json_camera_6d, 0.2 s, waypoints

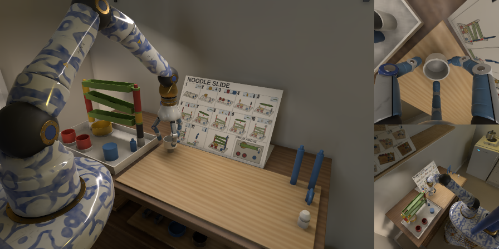R -68 55 979, 0 90 44, 99 7 -14, 68, tips 0 -42 146, 36 21 146, -37 21 147. Base. Camera 554, 0 -90 -44
{"arm": {"position": [-0.068, 0.055, 0.979], "rotation": [0.161, -0.435, 0.886, 0.987, 0.073, -0.144], "gripper": 0.068, "thumb": [0.000, -0.042, 0.146], "index": [0.036, 0.021, 0.146], "middle": [-0.037, 0.021, 0.147]}, "base": [0.000, 0.000, 0.000]}

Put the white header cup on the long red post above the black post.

{"arm": {"position": [-0.068, 0.055, 0.980], "rotation": [0.160, -0.437, 0.885, 0.987, 0.073, -0.143], "gripper": 0.067, "thumb": [0.000, -0.041, 0.146], "index": [0.035, 0.020, 0.146], "middle": [-0.035, 0.020, 0.147]}, "base": [0.000, 0.000, 0.000]}
